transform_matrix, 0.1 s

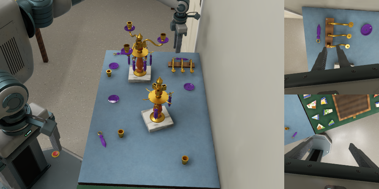R 477 -210 1180, 0 0 -100, 0 -100 0, 128. L 414 797 879, 0 -1 -100, 63 -78 1, 32. Base. Camera 893 -414 1821, -35 61 -71, 87 50 0
right matrix: 1.000 -0.001 -0.001 0.477 -0.001 -1.000 -0.001 -0.210 -0.001 0.001 -1.000 1.180; gripper: 0.128
left matrix: 0.776 0.631 -0.002 0.414 0.631 -0.776 -0.014 0.797 -0.010 0.010 -1.000 0.879; gripper: 0.032
base: 0.000 0.000 0.000

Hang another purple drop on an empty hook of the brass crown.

right matrix: 1.000 -0.001 -0.003 0.478 -0.001 -1.000 -0.001 -0.210 -0.003 0.001 -1.000 1.180
left matrix: 0.894 0.449 -0.001 0.385 0.449 -0.894 -0.003 0.848 -0.002 0.002 -1.000 0.830
